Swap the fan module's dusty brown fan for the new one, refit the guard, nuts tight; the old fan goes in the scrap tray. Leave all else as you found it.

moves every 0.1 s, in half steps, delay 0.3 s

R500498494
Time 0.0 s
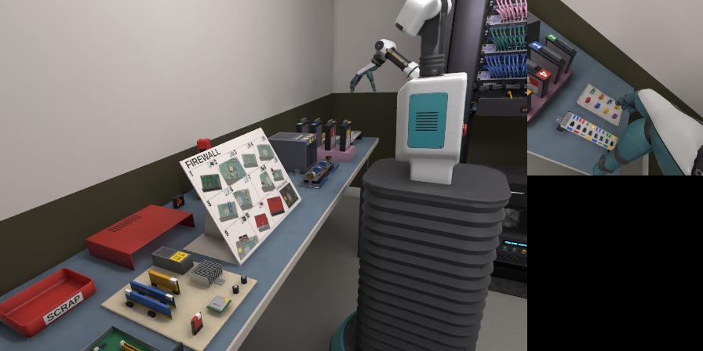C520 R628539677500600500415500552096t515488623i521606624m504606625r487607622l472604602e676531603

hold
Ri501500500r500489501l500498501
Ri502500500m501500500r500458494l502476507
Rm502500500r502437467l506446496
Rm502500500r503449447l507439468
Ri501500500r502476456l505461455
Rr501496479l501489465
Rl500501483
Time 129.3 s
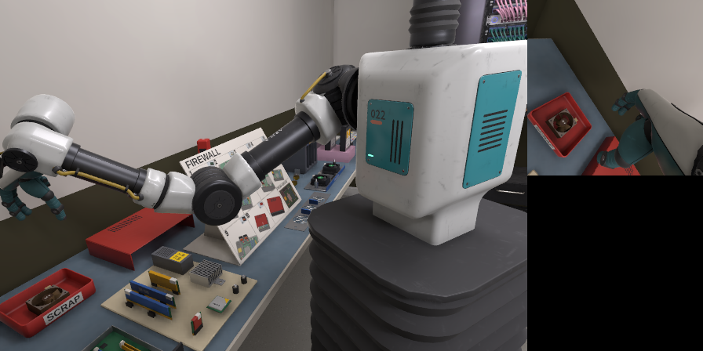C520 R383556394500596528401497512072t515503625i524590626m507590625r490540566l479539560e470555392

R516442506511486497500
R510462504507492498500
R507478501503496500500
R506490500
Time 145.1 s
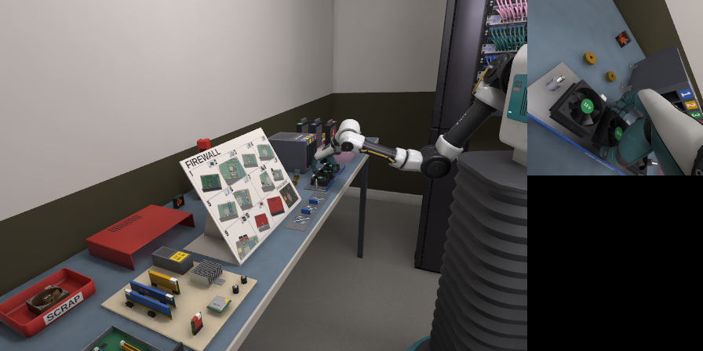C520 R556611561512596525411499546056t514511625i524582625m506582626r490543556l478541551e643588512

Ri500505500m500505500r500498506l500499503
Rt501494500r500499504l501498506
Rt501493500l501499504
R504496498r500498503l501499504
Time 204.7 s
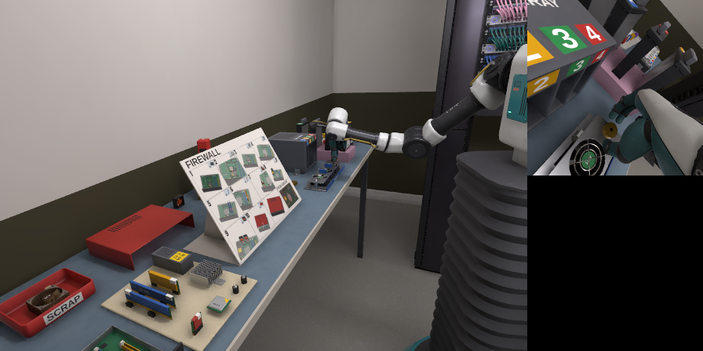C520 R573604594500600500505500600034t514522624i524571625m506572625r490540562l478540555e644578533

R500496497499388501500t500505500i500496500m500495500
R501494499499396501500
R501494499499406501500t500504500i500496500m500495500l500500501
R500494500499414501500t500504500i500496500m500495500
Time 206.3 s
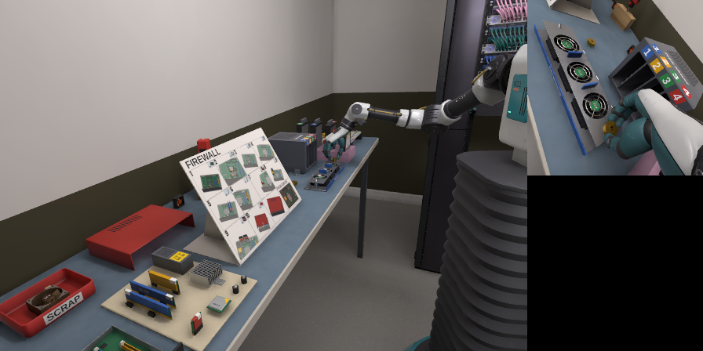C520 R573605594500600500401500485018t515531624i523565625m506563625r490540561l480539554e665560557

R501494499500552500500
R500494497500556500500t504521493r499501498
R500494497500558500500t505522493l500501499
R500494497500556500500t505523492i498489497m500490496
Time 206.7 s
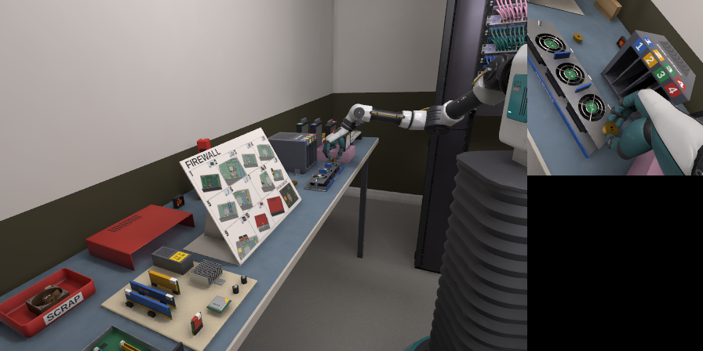C520 R573605594500600500400500509017t513531623i524564625m506562625r490541558l479540552e669562556

R500494497501556501500t505525491i497488497m500489496r500502499
R500494497501554501500t506528489i497486496m500488495l500501500
R500494497500554500500t506530487i497485494m499486494
R500496497500556500500t506529488i498485494m499487494
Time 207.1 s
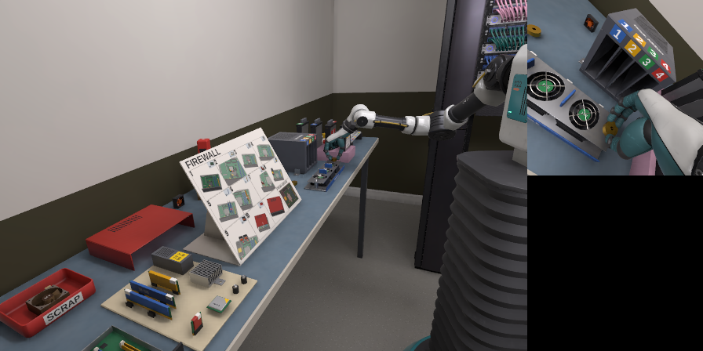C520 R573605594500600500412500547017t513531624i524564625m506562625r490542556l478541551e668568552

R499496499500556500500t506527489i498486495m499488495
R499494499500556500500
R499494499499556499500t506526490i497488496m500490496
R499496499500556497500t506524491
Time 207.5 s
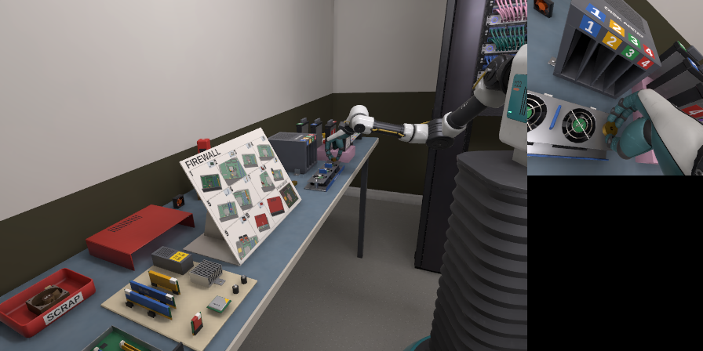C520 R573605594499600500437499577016t513531624i524563625m506562625r490543556l478542551e661575544

R500496497501556499500t506523491i498488496m500491496
R500494497500556500500i498489496
R500494497500556500500t505522492
R500494497499556499500
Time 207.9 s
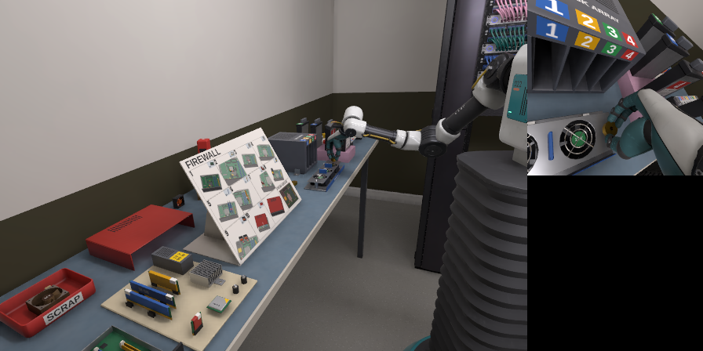C520 R573605594500600500471500596017t514531624i523564625m506562625r490543556l478542551e650578536

R501496499500556500500t505523491i498488496
R501496499500554500500t505524491m499490496
R503494497500556500500t506525491i498487496
R501494499499556499500t507526490m499489495
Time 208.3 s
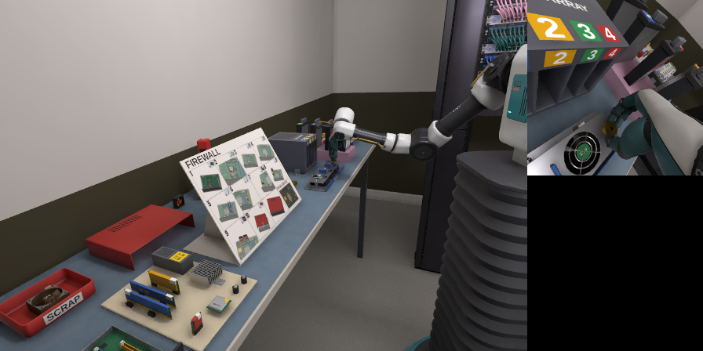C520 R573605594499600500510500599017t514531624i523564625m507563625r490543556l478542551e638576531

R501494499500556500500
R501494499500556500500t508525490
R503494497501548499500
R503494497500532500500
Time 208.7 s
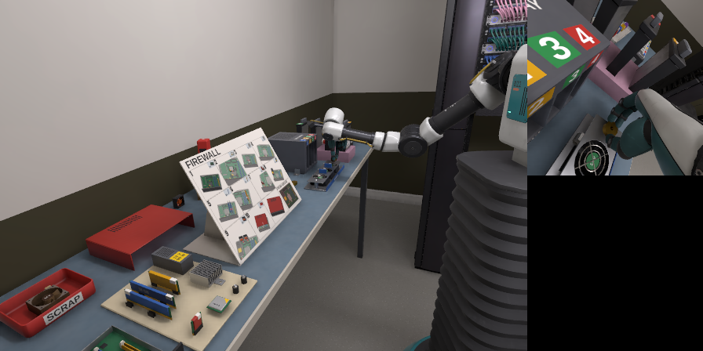C520 R572605594500600500547501588017t512531624i523564625m506563625r490543556l478542551e627570528

R503494497500518500500t510524491i498488496
R503496497500496500500
hold
Rt512524491
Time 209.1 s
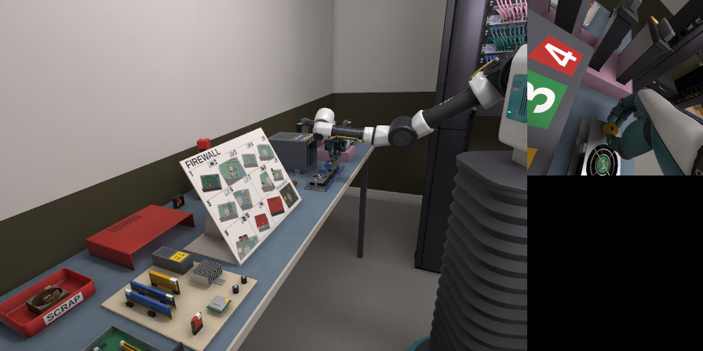C520 R572605594500600500570500572016t510532623i524563625m506564625r490543556l478542551e620563528

hold
hold
Rt508516495i498492497m500492497
Rt502504499i500498499m500498499
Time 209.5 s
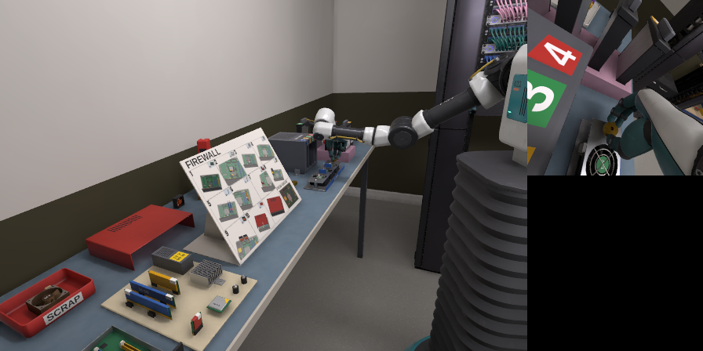C520 R572605594500600500567500574017t512532623i524563625m506563625r490543556l478542551e621564528

R503494497t500498500i500501500m500501500
Rt500497500i500503500m500503500
Rt501493500i500507500m500506500r500499501l500500501
Rt503491500i500509500m500508500r500498503l501498503
Rt503494500i500505500m500505500r500498507l500499503
Rr500500505l501498505
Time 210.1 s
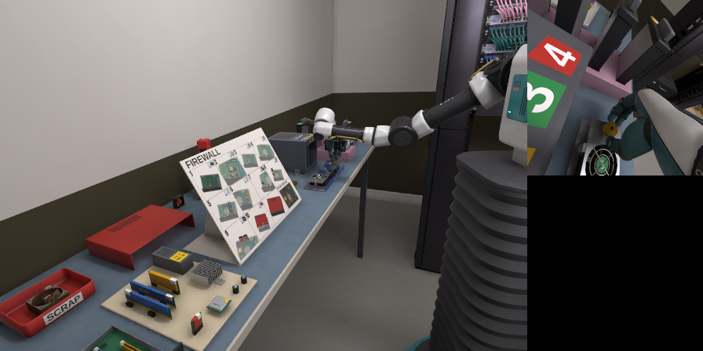C520 R572604594500600500568500574024t511528624i524567625m506567625r490543556l478542551e621564528

Rt501500501r500499503l500499503
Rt501500501r500500502
Rr500500502l500500502
Rr500500502
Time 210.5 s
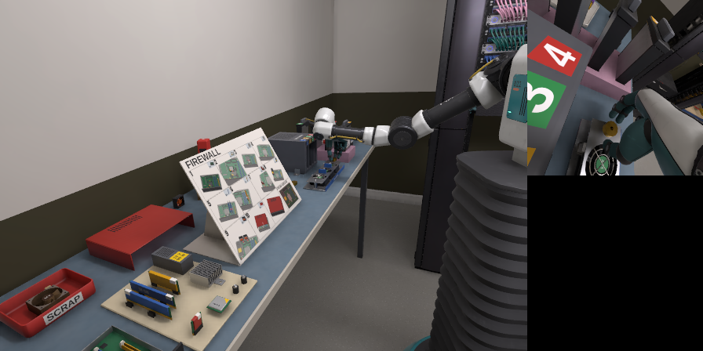C520 R572604594500600500568500574035t514521624i524572625m506572625r490541562l478539556e621564528

Rr500500502
Rl501500502
Rr500499501
R501494499r500499501
R503482497
R501464496500498500500t500499500m500501500
R501456484500484500500
R498456469500468500500
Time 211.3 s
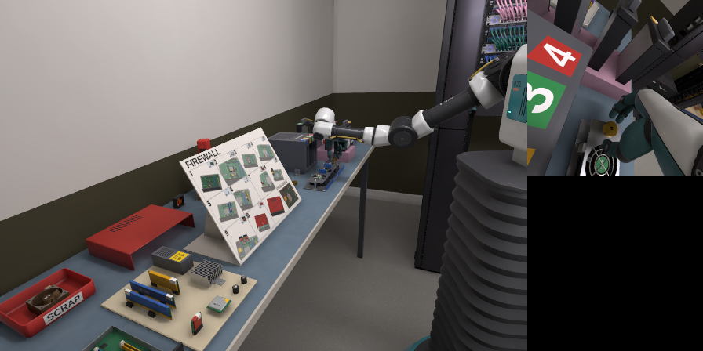C520 R572604594500600500568500574035t515522625i524572625m506572625r490540566l479539559e621564528

R494460446500444500500
R485460430500426500500
R475464424500414500500
R466466427500410500500
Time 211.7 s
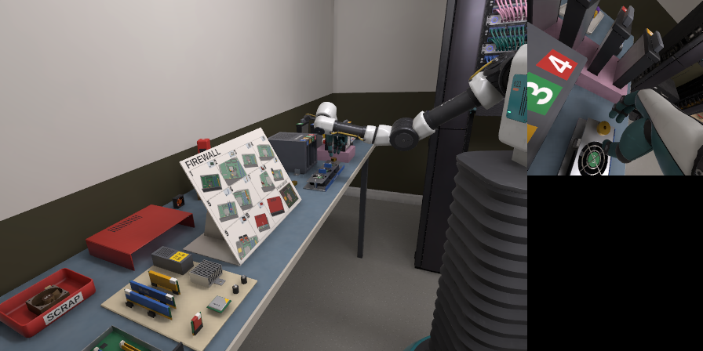C520 R572596590500600500556500583037t515521625i524572625m506573625r490540566l479539559e626570527

R461470430500408500500
R455474433500410500500
R448478435500410500500
R441480440500410500500
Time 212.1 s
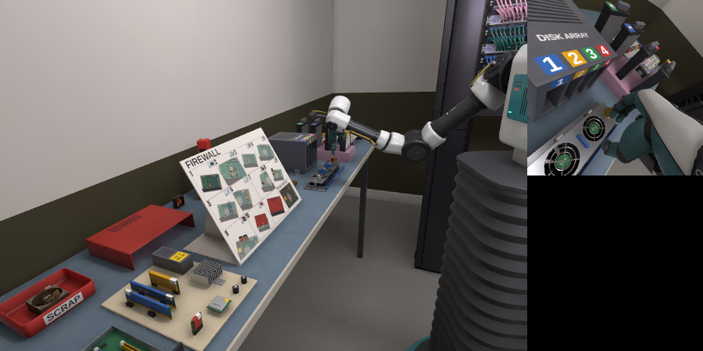C520 R566590576500600500499500600037t515521625i524572625m506573625r490540566l479539559e633579522

R437484441500408500500
R432490444500410500500
R426498447499410501500
R419506452497410500500
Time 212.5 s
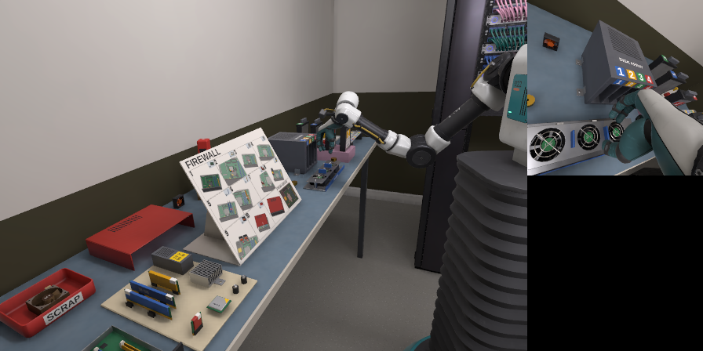C520 R555586563500600501440500580037t515521625i524572625m506573625r490540566l479539559e633580520

R421518459499416501500
R422530465499422501500
R432546471500436500500
R442558478500450500500
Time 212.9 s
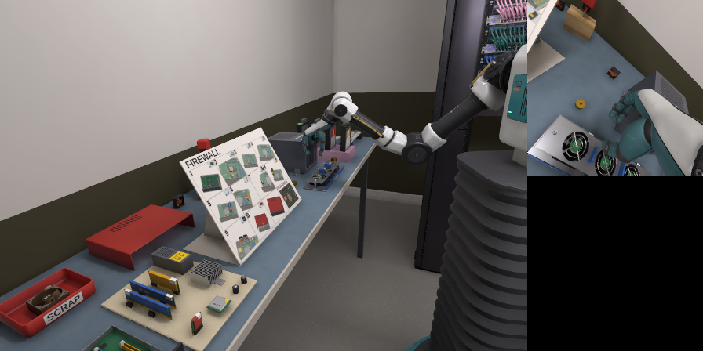C520 R539587553501600500404501528037t515521625i524572625m506573625r490540566l479539559e626575520

R460568485499464501500
R475568491499478501500
R491554498500490500500
R499534499
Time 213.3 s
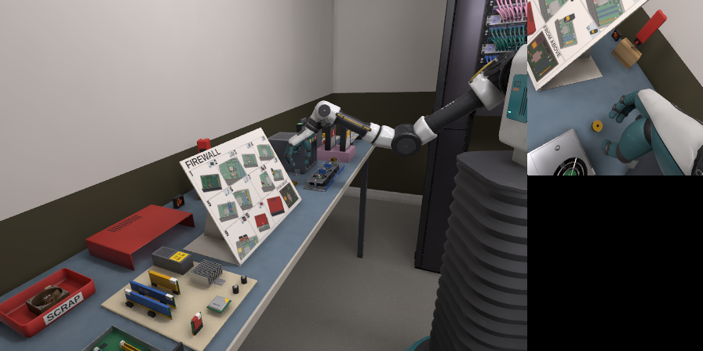C520 R526597548501600501401501486037t515521625i524572625m506573625r490540566l479539559e618567519

R501516499
R503506497500500500500
hold
hold
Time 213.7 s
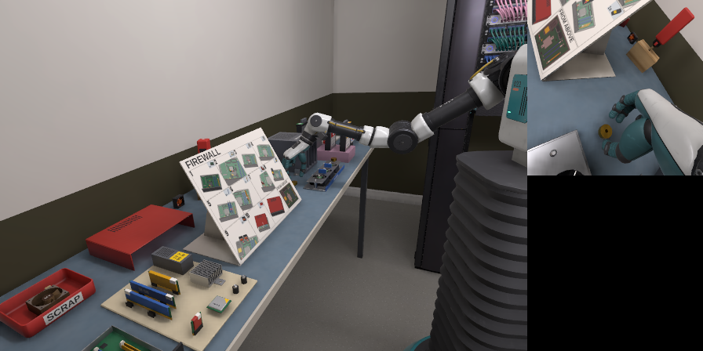C520 R523607548500600500402500479037t515521625i524572625m506573625r490540566l479539559e616566518

R500510500
R500522503t500506500i500495500m500494500
R500524500i500490500m500490500
R501516499i500494501m500495500
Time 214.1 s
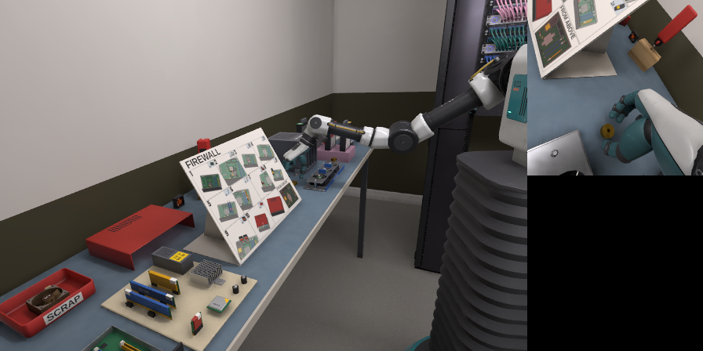C520 R523608548500600500402500479037t515521625i524572625m506573625r490540566l479539559e616566518

R503508497t500505500i500496500m500495500
Rt500501500i499500500m500499500
Rt501507498i499496499m500496499r500500499l500500499
Rt501514496i499493498m500493497r500500497l500500497
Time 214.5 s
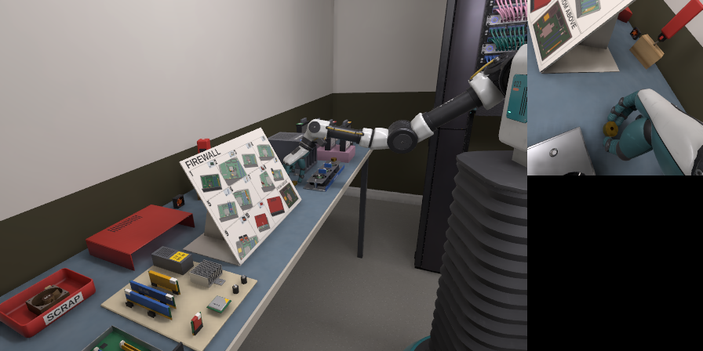C520 R523613548500600500402500479024t515526625i524565626m506565625r490540566l479539559e616566518

Rt502521493i499489497m500490496
Rr500500497
Ri498489497m499490496r500500497l501501498
R503486497l501501498
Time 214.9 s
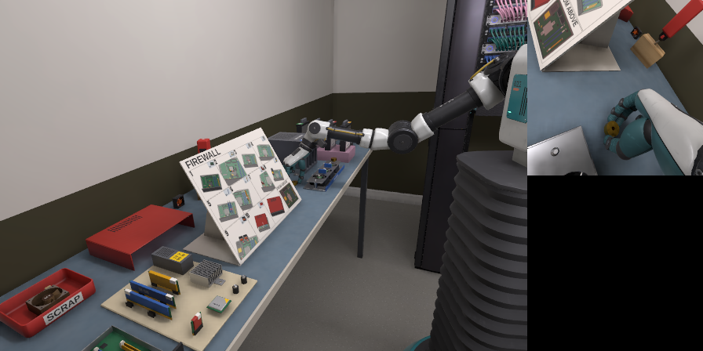C520 R523614548500600500402500479019t515529624i524564625m506564625r490540564l479539558e616566518

R504468496501498501500r500500497l501501498
R514450491501484501500r500500497l500500498
R527442481500462500500
R542442474500442500500t501518495i499490497m500492497r500501497l500500498
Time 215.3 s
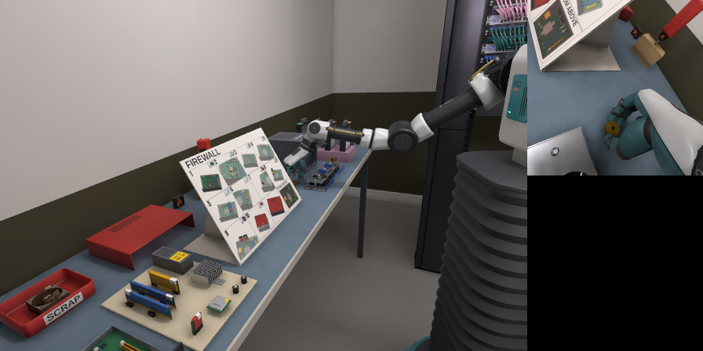C520 R523612548500600500402500479018t515530624i523564625m506563625r490540561l479540555e616566518

R552450466499426499500
R559460461499416499500t501516495l500501498
R560470460499414499500t501515495i499491497m500493497r499501499
R555486466500422500500t501514496i499492498
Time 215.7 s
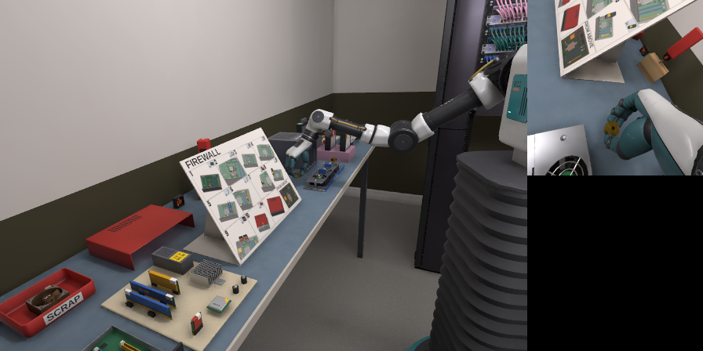C520 R529602544500600501413500451018t515530624i523564625m506563625r490541558l479540553e618565522

R542502474499440499500t501513497m500494498r499502499
R529514480499460499500t500513496
R515518486499478499500i499493498
R507514495t501512497
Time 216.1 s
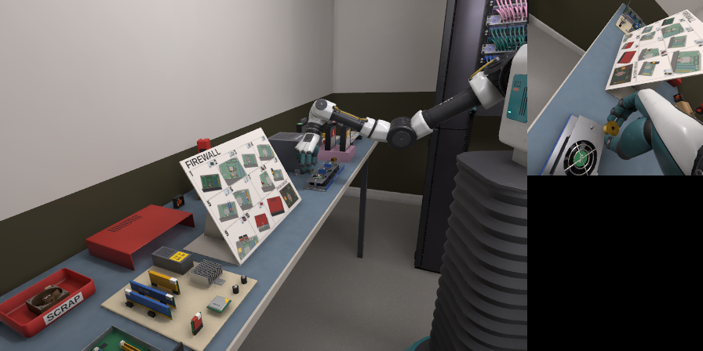C520 R540598538499600501451501413018t515529624i524563625m506563625r490542556l478541551e618563524

Rt501511497i499494498m500494498
hold
R503496497t501511497m500495498
hold
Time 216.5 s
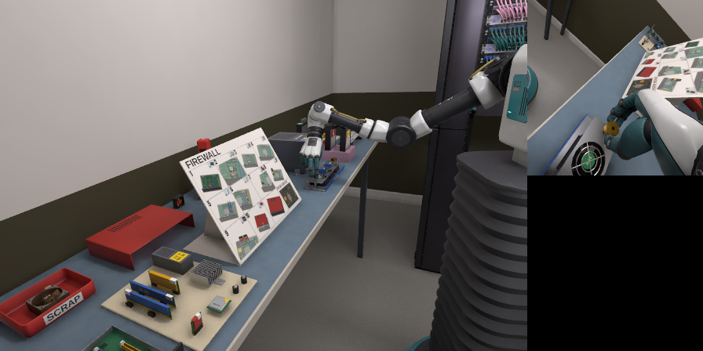C520 R542602536500600500464500407019t514529624i524563626m506563625r490543556l478541551e617563524

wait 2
R501498496
R501502496t501512497m500494498
R503506497
R501504499
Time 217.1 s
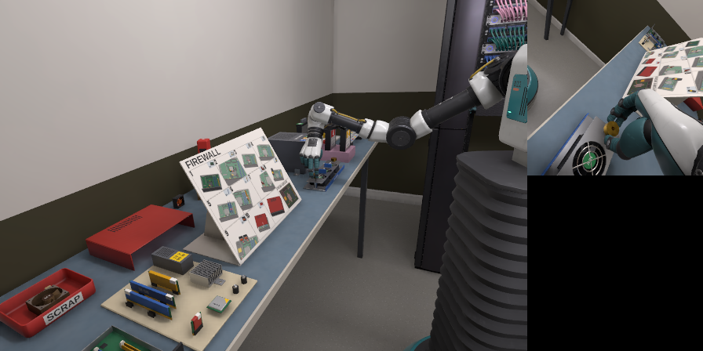C520 R542602536500600500464500407019t514529624i524563625m506563625r490543556l478541551e617563523

R501502499
R503500497
R503502497
hold
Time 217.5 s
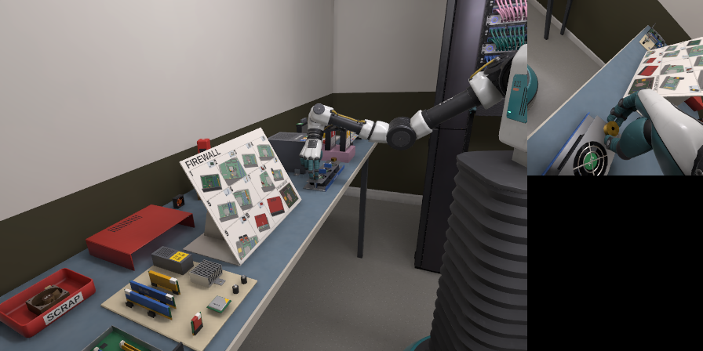C520 R542604536500600500464500407019t514529624i524563625m507563625r490543556l478541551e617563523

R503500497
hold
Rt502511497m499495498
hold
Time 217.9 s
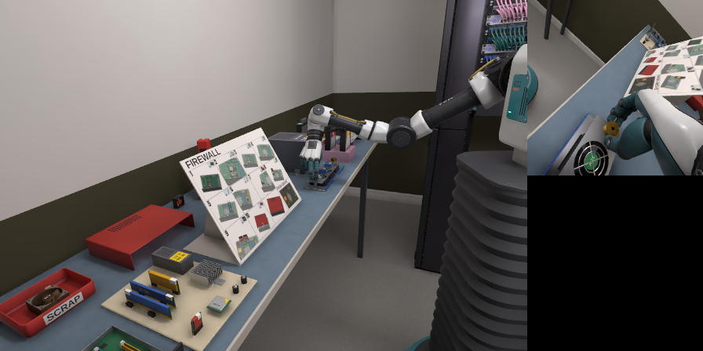C520 R542604536500600500464500407019t514529624i524563625m507563625r490543556l478541551e617564523

hold
R503498497500512500500t502513497
R501496499500530500500t502514496i499493498m500494498
R501498499501560501500t502515496
R503498500501586501500
R503498500500604500500t501514496
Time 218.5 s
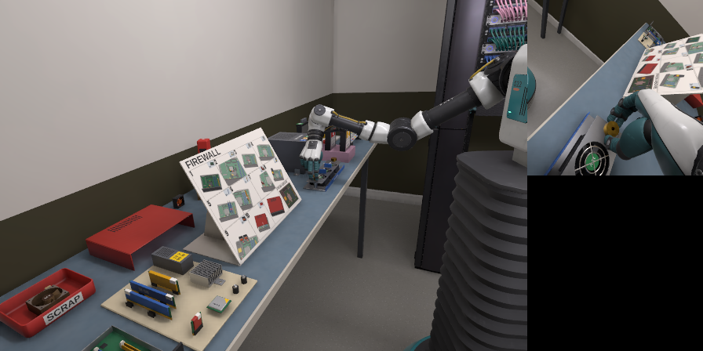C520 R542604536500600500456500410019t515529624i524563625m506562625r490543556l478541551e620566523

R503498500499616501500
R501498499500620500500t501512497
R501498499501622501500
R503498500501618501500t501511497i498494498m500495498
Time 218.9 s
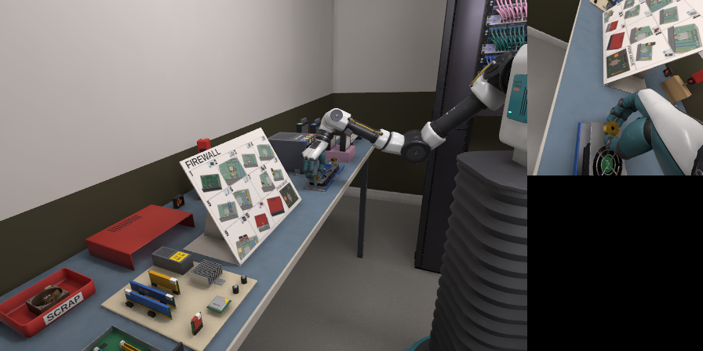C520 R542604536500600500409500458018t515529624i524563625m506562625r490543556l478541551e633580520

R503498500501616501500t501510497m500496498
R503498500501618499500
R503498500501620499500t501511497i499494498
R503498500501620499500t501516496i499492498m500494498
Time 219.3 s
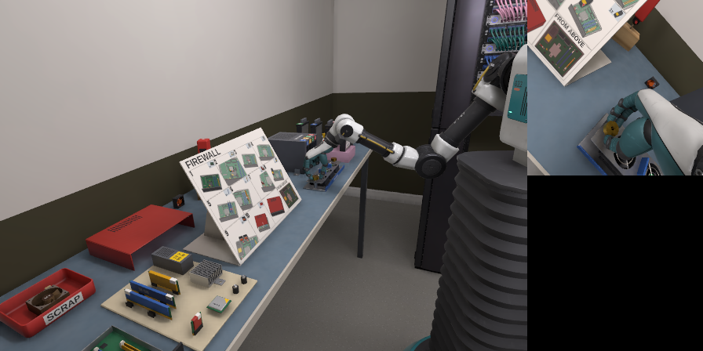C520 R543604536499600499408500539019t515529624i524563625m506562625r490543556l478541551e635587503

R504496501501620499500t501520494i499491497m500493497
R504496501503614500500i499490497m500492497
R503496500503602500500t501516496i499493498m500494498
R504496501501578499500t501506498i499498499m500498499
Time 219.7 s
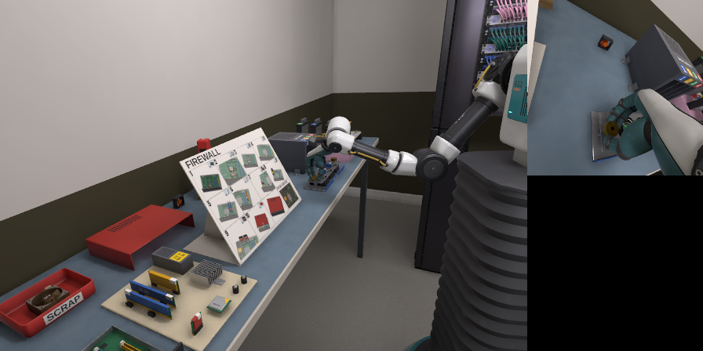C520 R543605536500600499467501595018t515529624i524563625m506562625r490543556l478541551e624581490

R504496501500550500500t501499500i500502500m500501500
R504496501500514500500t501497500i500504500m500503500
R503496500500482500500t501496500i500506500m500506500
R501498499500446500500t500495500i500507501m500508501r500499502l501498502
